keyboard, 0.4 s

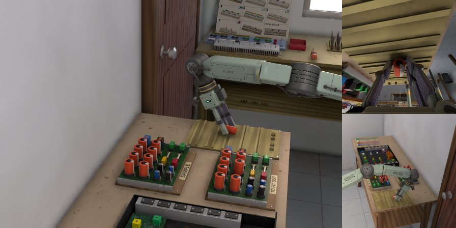R 215 782 1533, 45 87 -19, 40 0 92, 36. Base. Camera 809, 1 43 90, 100 -3 0

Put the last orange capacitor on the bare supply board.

> x36
